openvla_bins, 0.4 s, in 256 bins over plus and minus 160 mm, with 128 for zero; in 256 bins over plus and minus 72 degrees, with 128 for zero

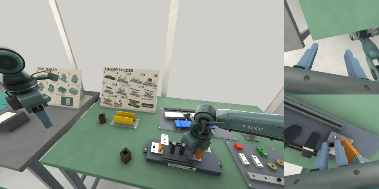R 213 249 471, 1 86 51, 91 -22 36, 15. L -346 90 386, 0 85 52, 80 31 -51, 58. Base. Head 11 31. Camera 512, 0 -86 -52

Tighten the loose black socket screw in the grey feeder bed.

128 128 129 128 128 128 0 128 128 128 128 128 128 134 128 128 128 128 128
